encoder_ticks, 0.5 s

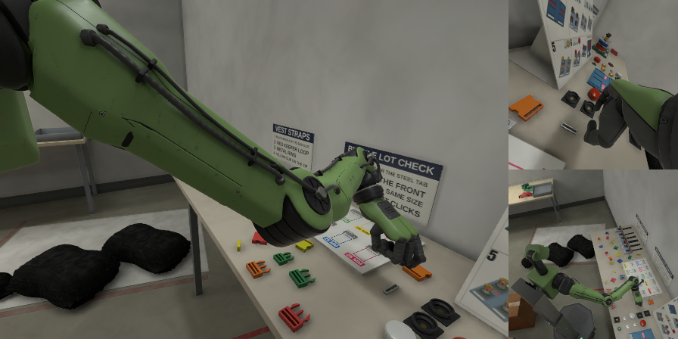R joints 23 44 63 -110 110, 383 -609 86, -5 -8 -100, -72 -69 9, 11, tips 17 29 107, 18 66 107, 6 44 74, -10 40 66. Torso joints 750. Base. Camera -121 -437 439, 92 25 -32, 27 -96 1
2312,2545,2764,801,3305,11,17,29,107,18,66,107,6,44,74,-10,40,66,750,0,0,2048

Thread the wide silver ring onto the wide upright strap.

2354,2505,2590,931,3316,11,17,29,107,18,66,107,6,43,74,-10,40,66,750,0,0,2048
